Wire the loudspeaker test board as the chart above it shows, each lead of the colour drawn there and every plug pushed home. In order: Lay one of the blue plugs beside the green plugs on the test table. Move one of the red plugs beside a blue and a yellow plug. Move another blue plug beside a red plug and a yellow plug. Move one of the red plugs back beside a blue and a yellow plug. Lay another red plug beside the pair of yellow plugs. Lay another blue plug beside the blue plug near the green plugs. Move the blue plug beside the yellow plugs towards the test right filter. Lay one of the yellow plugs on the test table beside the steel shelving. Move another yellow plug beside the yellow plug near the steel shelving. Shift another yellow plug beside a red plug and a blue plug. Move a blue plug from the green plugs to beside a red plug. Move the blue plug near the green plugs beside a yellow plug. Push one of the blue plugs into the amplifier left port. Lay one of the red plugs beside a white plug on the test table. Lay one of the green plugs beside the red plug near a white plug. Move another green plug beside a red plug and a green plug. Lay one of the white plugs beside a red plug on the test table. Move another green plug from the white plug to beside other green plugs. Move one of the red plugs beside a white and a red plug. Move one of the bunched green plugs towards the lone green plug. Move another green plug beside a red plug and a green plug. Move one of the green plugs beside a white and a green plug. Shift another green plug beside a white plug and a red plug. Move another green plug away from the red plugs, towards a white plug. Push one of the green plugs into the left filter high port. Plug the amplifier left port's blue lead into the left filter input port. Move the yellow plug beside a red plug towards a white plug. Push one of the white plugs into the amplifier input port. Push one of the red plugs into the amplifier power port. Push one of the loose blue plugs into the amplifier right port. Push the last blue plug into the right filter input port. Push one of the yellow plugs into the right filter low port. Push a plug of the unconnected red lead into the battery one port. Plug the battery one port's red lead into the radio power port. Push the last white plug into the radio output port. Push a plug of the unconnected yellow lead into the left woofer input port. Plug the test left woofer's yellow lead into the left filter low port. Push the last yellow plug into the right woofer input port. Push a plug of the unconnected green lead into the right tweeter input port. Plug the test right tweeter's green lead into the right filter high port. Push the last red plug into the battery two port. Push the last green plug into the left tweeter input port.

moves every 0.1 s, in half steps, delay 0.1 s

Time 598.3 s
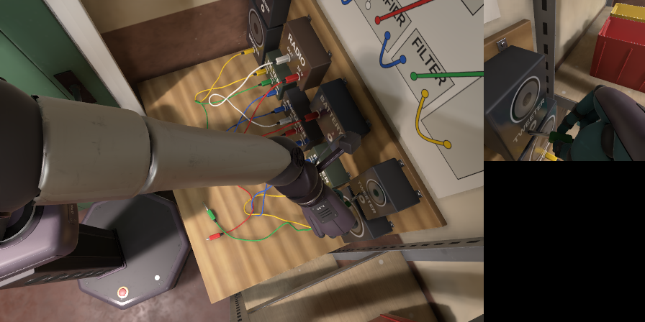C572 R562655274546585525547501411001t513536624i516558626m507545563r490543556l478542551e460552267

hold
Rt507521492
hold
hold
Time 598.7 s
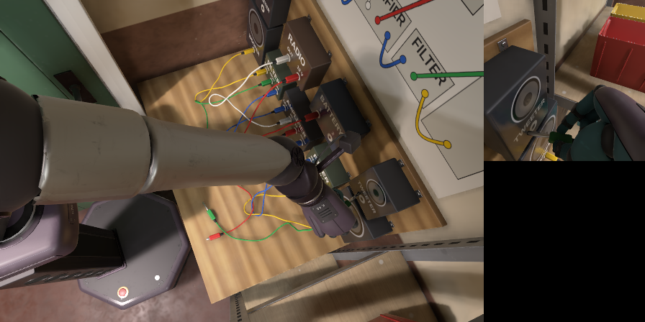C572 R562655274546585525547501412001t513535624i516557626m507545563r490543556l478542551e460552267

hold
hold
hold
hold
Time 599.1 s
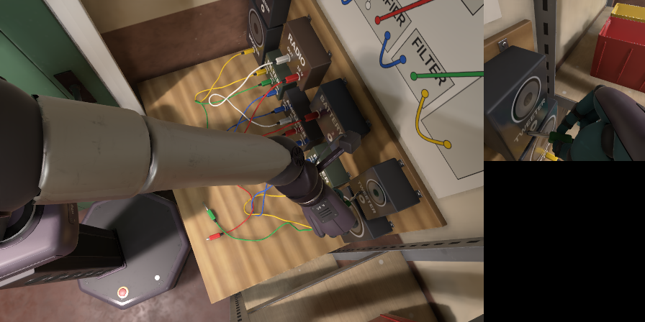C572 R562655274546585525547501412001t514535624i516557626m507545563r490543556l478542551e460552267

hold
hold
Rt508521492i503480492
hold
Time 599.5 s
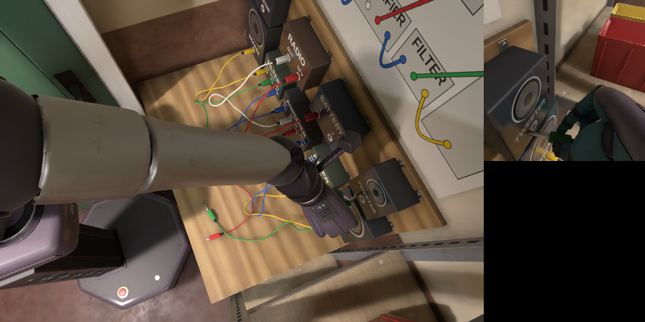C572 R562655274546585525547501412001t514535624i516557626m507545563r490543556l478542551e460552267

hold
hold
hold
hold
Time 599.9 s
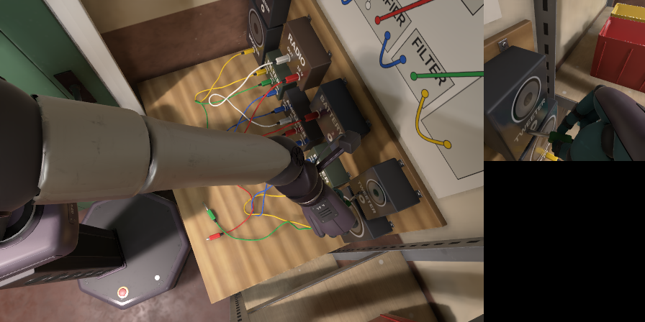C572 R562655274546585525547501412001t515535624i516557626m507545563r490543556l478542551e460552267

hold
hold
hold
Rt508522491
hold
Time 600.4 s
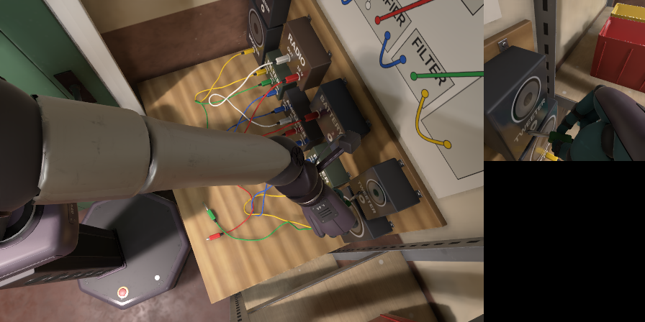C572 R562655274546585525547501412001t515535624i516558626m507545563r490543556l478542551e460552267

hold
R495498497
R487498495
R477498491
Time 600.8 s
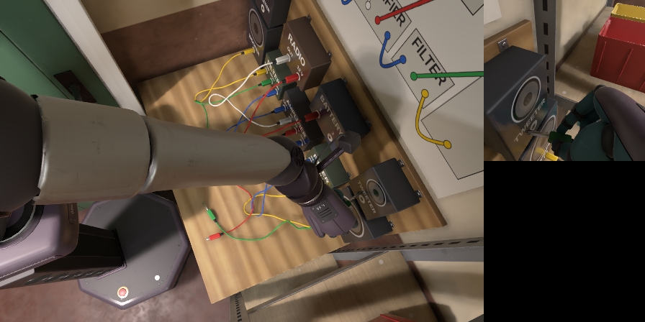C572 R562655274546585525547501412000t516536624i516557626m507545563r490543556l478542551e460552267

R470500488
R470500488t502517494i503483493
R476500489t497510497i501489496
R483498492t495508498i501490497
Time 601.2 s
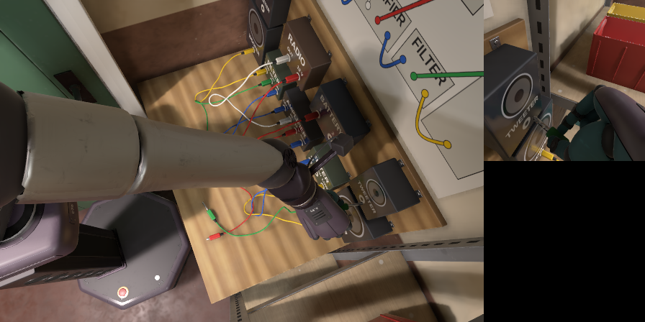C572 R558655273546585525547501412000t523537624i516558626m507545563r490543556l478542551e458550267

hold
hold
hold
hold
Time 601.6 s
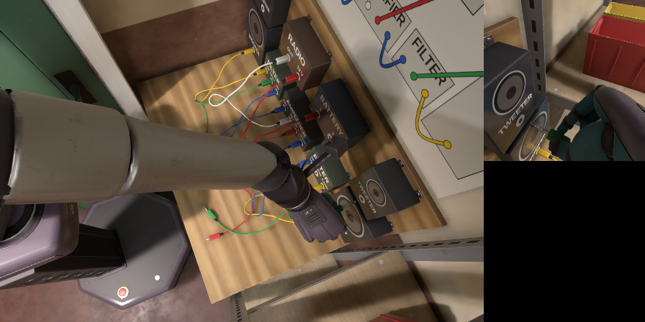C572 R556655272546585525547501412001t519535624i516558626m507545563r490543556l478542551e457549267

hold
R500500500503498496500
R504500501504494493500
R508500500506488489500
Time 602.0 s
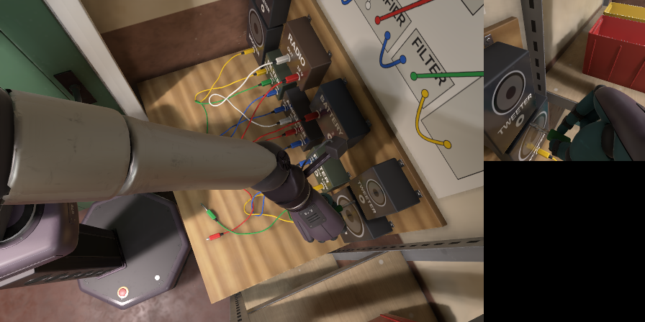C572 R556655272546585525547501412002t518535624i516558626m507545563r490543556l478542551e457549267

R510500500507484485500t498510497
R510500500507486485500
R512500502506488489500
R515498507
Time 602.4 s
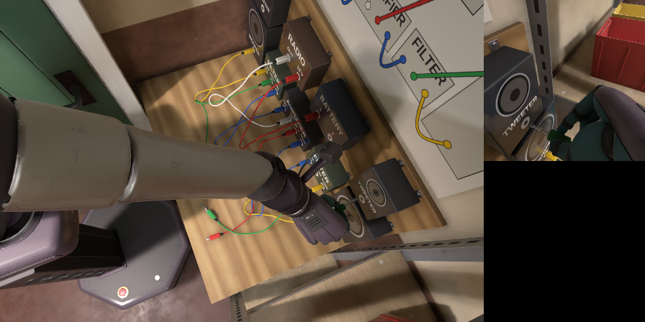C572 R558655272550581531553500415002t517535624i516558626m507545563r490543556l478542551e457550265

R517498506503496496500
R515498507
R509500504
R505498503
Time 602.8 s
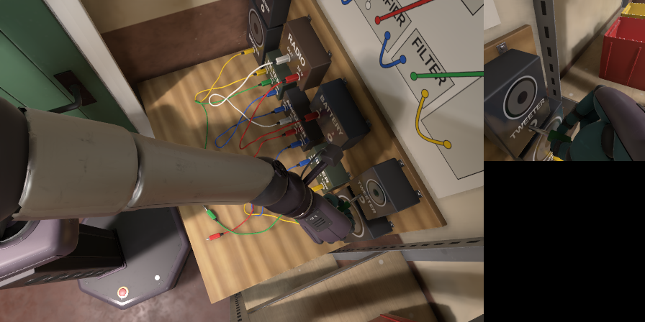C572 R561655273551579534555501417002t517535624i516558626m507545563r490543556l478542551e459551264

hold
hold
hold
hold
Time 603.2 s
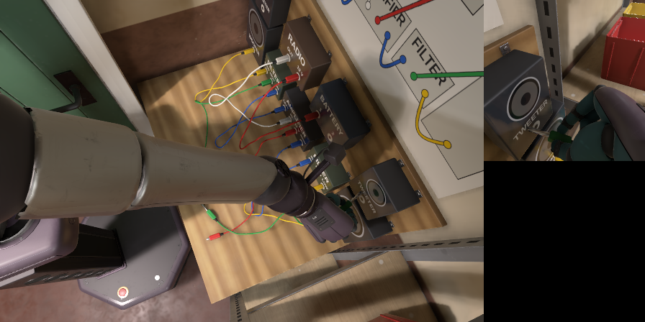C572 R562655274551579535555501417002t515535624i516558626m507545563r490543556l478542551e459551265

hold
R493498496
R487498495
R477498491
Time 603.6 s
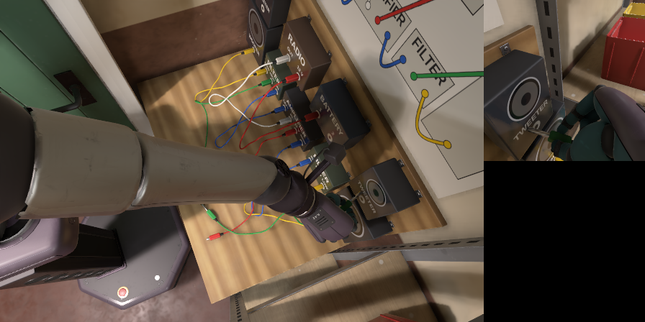C572 R562655274551579535555501417002t515535624i516558626m507545563r490543556l478542551e459551265

R470500488
R470500488
R475500491
R483498494
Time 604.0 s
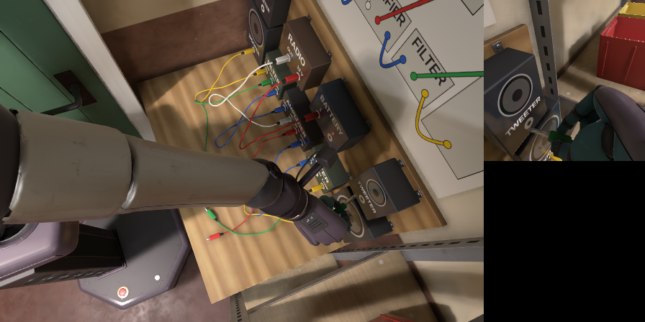C572 R558655272551579534555501417002t516535624i516558626m507545563r490543556l478542551e457550263

hold
hold
hold
hold
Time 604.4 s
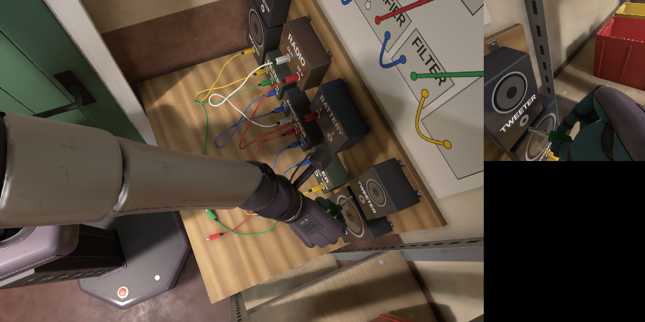C572 R556655272551579535555501417002t516535624i516558626m507545563r490543556l478542551e456549263

R498498500497504504500
R500498500496508507500
R504496503493514513500
R505496505490520516500
R505496507488524520500
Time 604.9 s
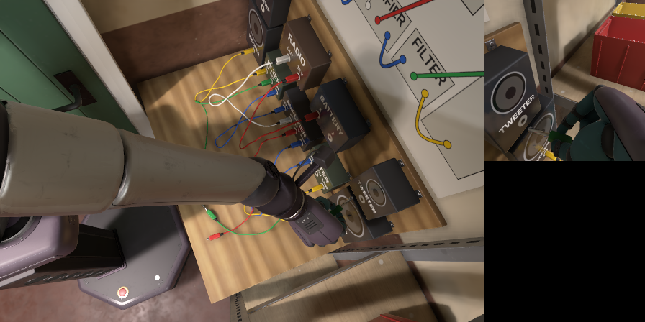C572 R557655271550581532552501415002t516535624i516558626m507545563r490543556l478542551e456549266

R505496507487526522500
R503498507487526524500
R503498507489526524500
R505498507489524524500
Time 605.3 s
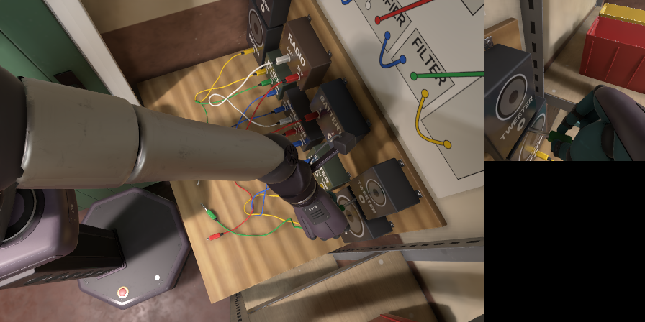C572 R558654272544587520541500409002t516535624i516558626m507545563r490543556l478542551e459550270

R507498507489524522500
R511498508490518518500
R514498509493514513500
R519498508
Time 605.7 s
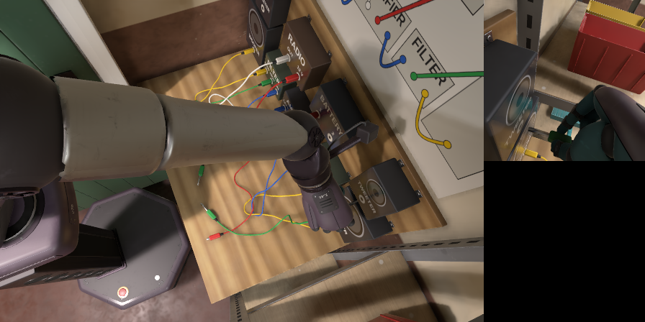C572 R559654273535593509529499404002t516535624i516558626m507545563r490543556l478542551e463554271

R521498508
R519498506
R513498505
R507498504
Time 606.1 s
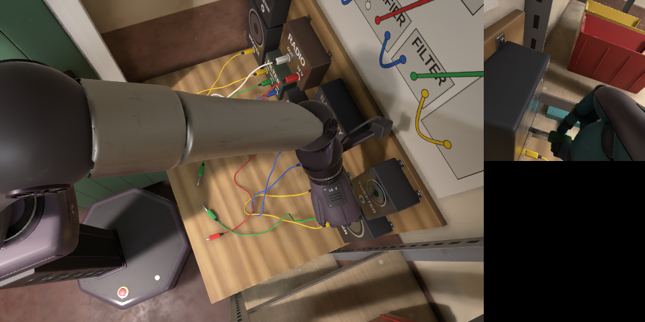C572 R562654274532594507526498403002t516535624i516558626m507545563r490543556l478542551e466558272

hold
hold
hold
hold
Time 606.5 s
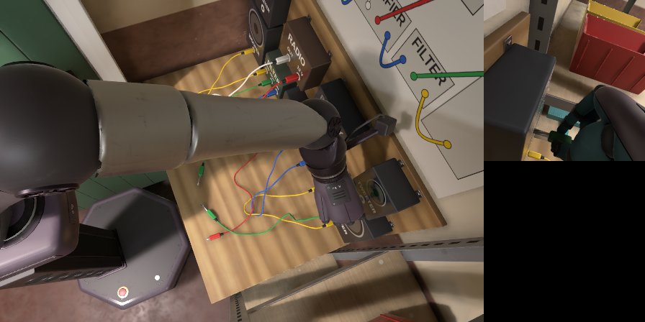C572 R563654275532594507526498403002t515535624i516558626m507545563r490543556l478542551e467558272

R500500498503496496500
R500500498504492493500t503515495i503485494
R501500496507486487500t503517494i503482493
R500500498510482482500t503519494i504481493
R502500498511478478500t503521493i504480492
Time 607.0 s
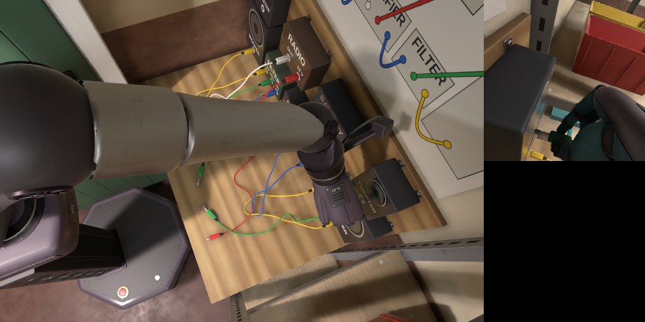C572 R563655275535593509529499404001t516535624i516557626m507545563r490543556l478542551e466557272

R504500501513476478500t503524490i504476489
R505500503510478480500t505527488i501472486
R507500506510480482500t505530486i500469483
R508500510509486488500t508534483i505466481
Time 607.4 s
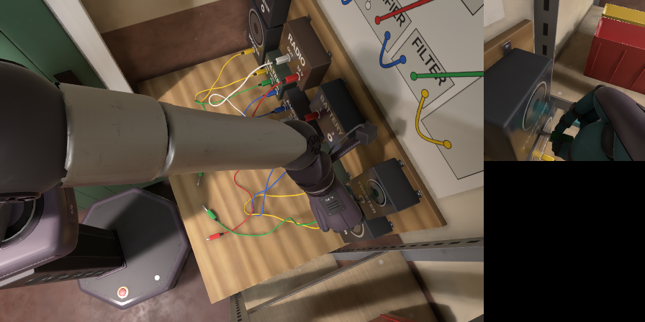C572 R564654275544588519539500408000t514536624i517557626m507545563r490543556l478542551e463554270

R511500515t510537481i508464479
R516498520
R521498525
R525498528t511536481
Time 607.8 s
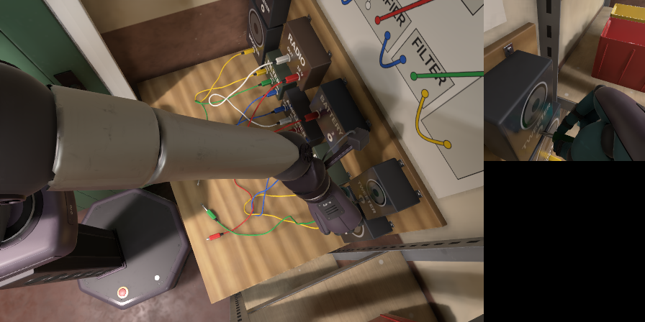C572 R564654275547585524544501410000t512536624i516557626m507545563r490543556l478542551e462554270

R527500528
R522500521
R522500523
hold
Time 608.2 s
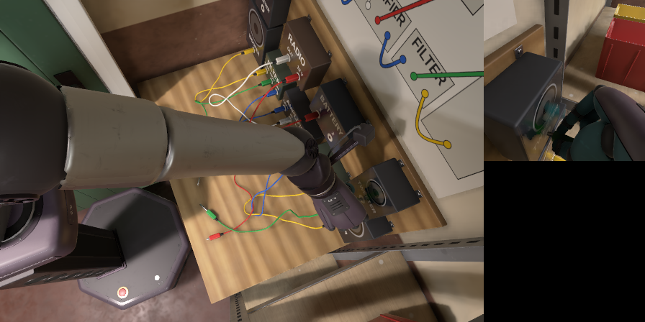C572 R567654277547585524544501410000t514536624i516557626m507545563r490543556l478542551e464555271

hold
R507500516
hold
hold
R503500507
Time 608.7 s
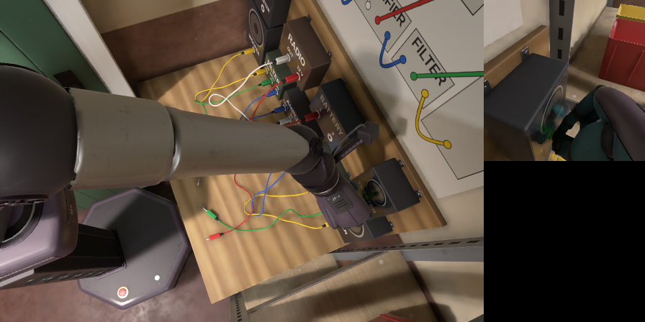C572 R569654277547585524544501410000t515537624i516558626m507545563r490543556l478542551e464556271

R500500500t507528487i506471486
R498500498t503510497i502490497
R500500500500498498500t500499500i500501500
Rt500497500i500503500
Rt500496500i499505500
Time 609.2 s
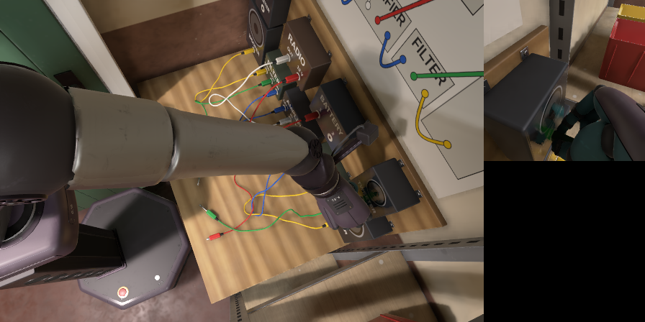C572 R568654277547585525545501411002t515535624i516559626m507545563r490543556l478542551e464555270

Rt500493500i499506499m500498503r500498504l501498502
R496496499t500495500i499506499m500499504r500499503l500499503
Ri499503499m500499508r500498507l501498506
Ri500499500r500499504
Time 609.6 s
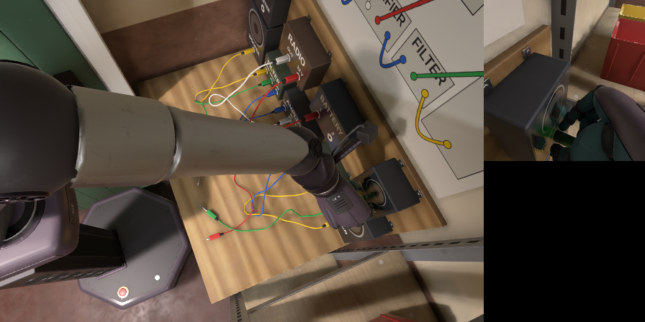C572 R569654278547585525545501411010t515529624i515565625m507544565r490542558l478540553e464555271

R495492497i500498500m500500503l500500502
R489486496m500500502r500500502l500500502
R475476493m499500502r500500502
R459472491r500500502l501499503
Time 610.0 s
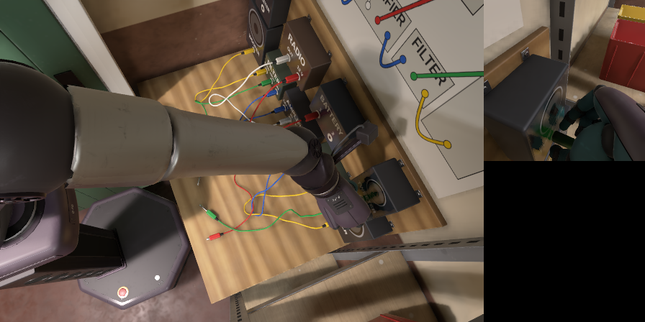C572 R568654277547585525545501411011t515528624i515565625m507543571r490541563l478540557e463555270

R434472494m500500502r500500502
R408480499
R384496507r500499501
R369514514500498498500m500501501
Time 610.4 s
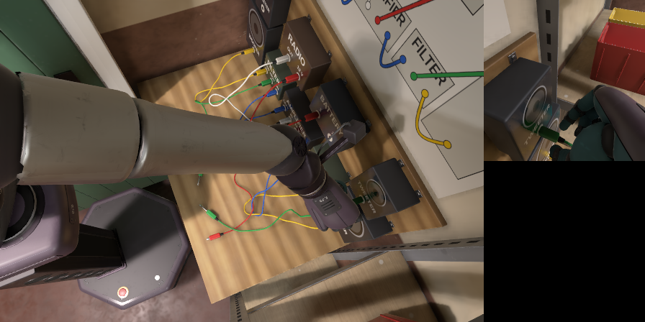C572 R560650276547585525545501411011t515528624i515565625m507543573r490541565l479539560e457549270

R359532520
R358544524500496498500
R359556528
R363564531500494500500
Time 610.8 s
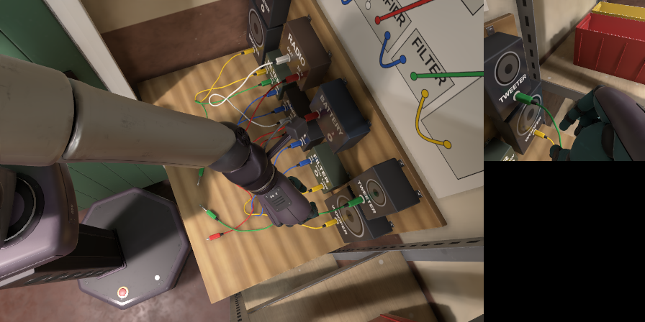C572 R540653279548584525546500411011t515528624i515565625m507544574r490540566l479539560e447542273

R367570532500492500500
R370574528500488500500
R379580524500482500500
R386584517502474500500
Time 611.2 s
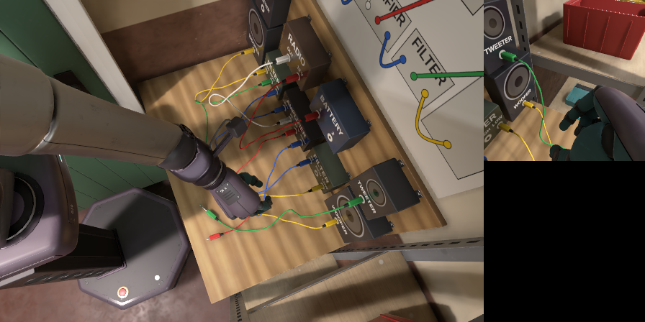C572 R519663284547584526549500413011t515528624i515565625m507544574r490540566l479539560e446542276

R398592511502464500500
R407594505502456500500
R420592504502450500500
R433584500502448500500
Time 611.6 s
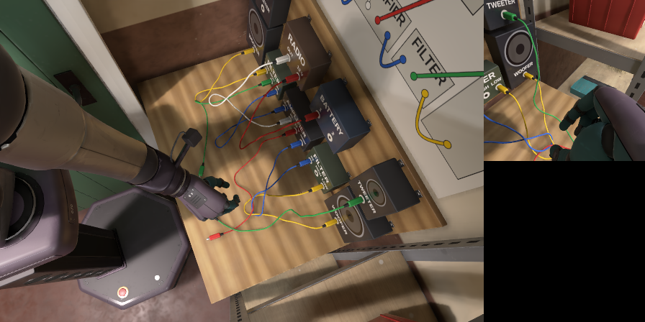C572 R502677286542584533563499422011t515528624i515565625m507544574r490540566l479539560e457550275

R450570496502446500500
R463558490502446500500
R475548485502446500500
R483542482502446500500
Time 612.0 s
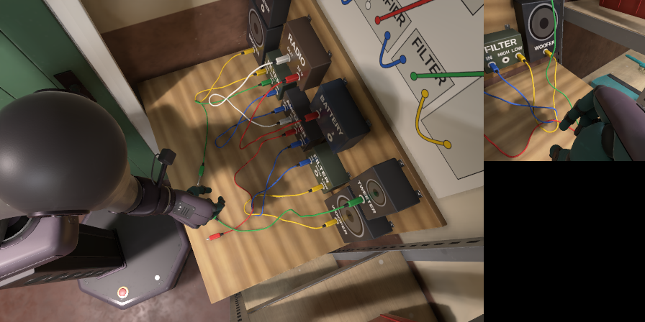C572 R493689286531584544582500443011t515528624i515565625m507544574r490540566l479539560e471563268

R488538479502446500500
R492536478502446500500
R495534476500446500500
R497532475500446500500
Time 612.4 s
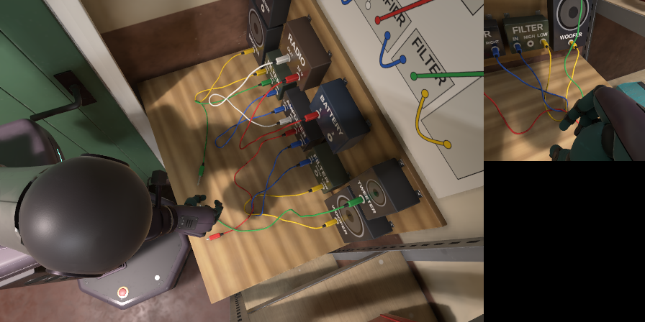C572 R491696284517584552595500468011t515528624i515565625m507544574r490540566l479539560e474570257

R502528470500446500500
R505528466500446500500
R510526463500446500500
R510524461500446500500
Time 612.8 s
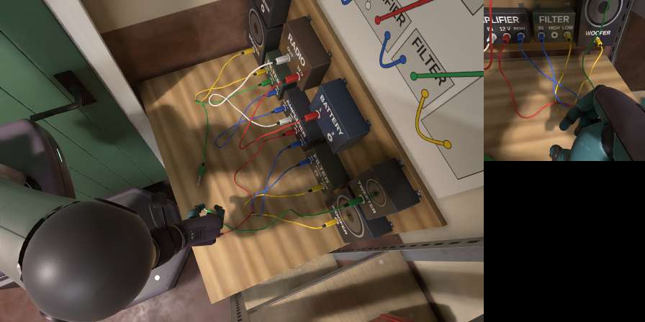C572 R491701280501584555600500497011t515528624i515565625m507544574r490540566l479539560e474573248

R512524462500446500500
R512524462500446500500
R511522466500450500500
R508520469500456500500
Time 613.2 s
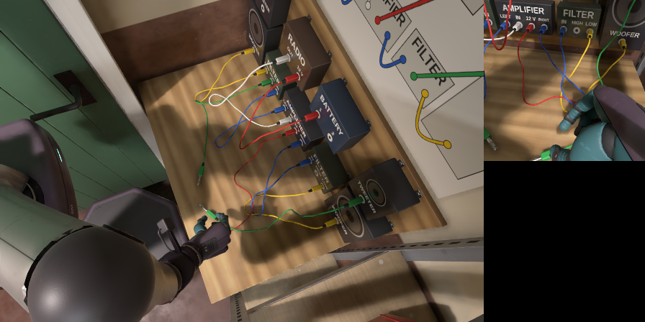C572 R492705274486584553597500525011t515528624i515565625m507544574r490540566l479539560e475576244

R505514476500466500500
R503510484500476500500
R500506492500486500500
hold
